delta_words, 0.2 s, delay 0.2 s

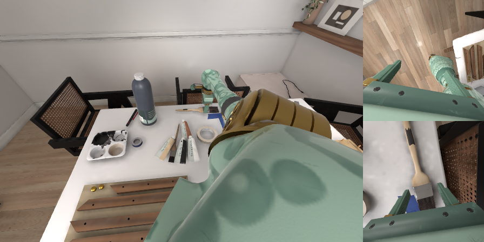R 141 575 695, -2 99 13, -3 -13 99, 70. L -482 181 -313, 0 100 0, 47 0 88, 110. Base. Head -62 45. Camera 1363, 0 71 70, 100 0 0

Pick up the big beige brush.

R right 1 down 21 tipaway 0 L right 0 B500500500 E500500
